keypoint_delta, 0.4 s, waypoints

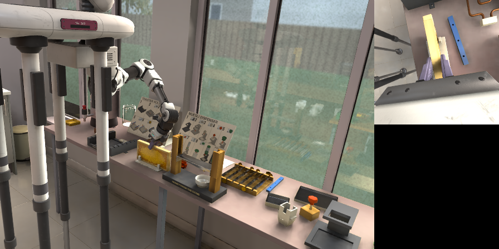R -134 624 1489, -39 87 30, 60 -1 80, 20. Base. Camera 733, 2 31 95, 100 -8 0

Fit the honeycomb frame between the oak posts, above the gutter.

R501483501503499505495500494
